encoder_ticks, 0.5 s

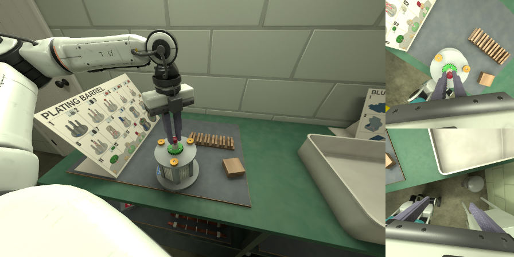R joints -12 130 27 103 -49 91 -153, 383 -348 289, 0 0 -100, 0 -100 0, 128. L joints 127 60 -109 116 -68 94 -61, 381 269 199, 0 0 -100, 91 -42 0, 18. Torso joints 368. Head 32 38. Camera 143 46 490, 67 42 -62, 53 -85 0
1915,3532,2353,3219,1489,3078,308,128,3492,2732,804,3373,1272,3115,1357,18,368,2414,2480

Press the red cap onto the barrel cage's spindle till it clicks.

1915,3532,2352,3219,1489,3078,308,128,3476,2738,798,3385,1254,3100,1361,0,368,2414,2480
